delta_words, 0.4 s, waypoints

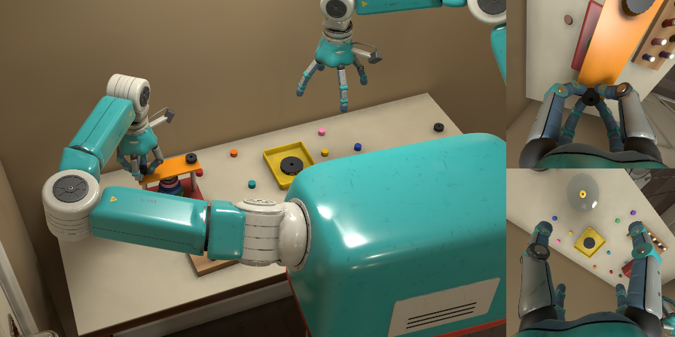R 168 925 1167, 0 100 0, -97 0 -26, 126, tips 0 -73 123, 72 0 123, 0 72 123, -72 0 123. L -247 1061 1048, 0 100 0, 100 0 -7, 19, tips 0 17 122, 16 0 122, 0 -16 122, -16 0 122. Base. Camera 1230, 0 71 70, 100 0 0

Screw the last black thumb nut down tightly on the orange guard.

R right 0 tipaway 0 L up 1 cw 54 close 15t500486492i481500489m500520488r519500489 B500500500
